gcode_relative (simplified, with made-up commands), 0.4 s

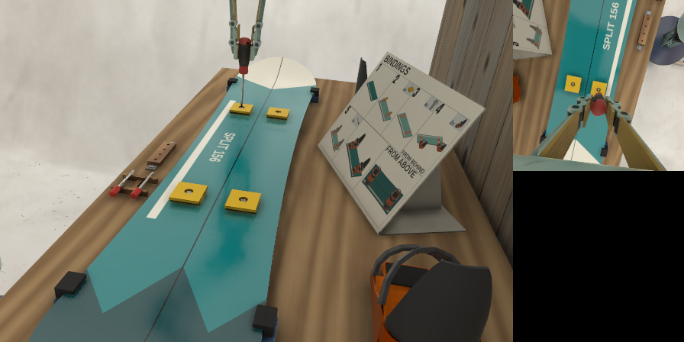R 548 -630 180, -1 0 -100, -5 100 0, 32. Base. Camera -765 -834 483, 88 10 -46, 14 -99 7

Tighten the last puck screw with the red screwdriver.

G91 G1 X0.4 Y-1.4 Z-0.1 A0.0 B0.1 C-19.4 S23.6
